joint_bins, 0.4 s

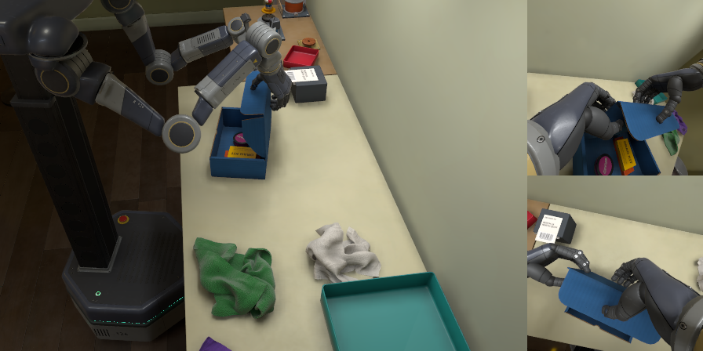R joints 6 64 -40 71 51 -103 53, 532 10 217, -48 37 -80, 86 2 -51, 53, tips 15 10 124, 21 77 125, 4 78 125, -13 78 122, -28 79 109. L joints 30 22 -21 90 72 -73 18, 531 94 193, -8 -94 -34, -100 7 4, 20, tips 14 -31 124, 18 -65 125, 4 -66 124, -13 -66 122, -28 -66 110. Torso joints 615. Base. Camera 591 -1181 1034, -4 72 -69, 100 6 0

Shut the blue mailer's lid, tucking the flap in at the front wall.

128 128 128 127 129 127 128 86 128 132 128 128 128 128 128 128 128 128 128 128 128 128 128 146 132 139 121 138 103 115 137 129 134 128 130 122 128 128 124 129 128 119 128 128 120 127 128 128 128 128
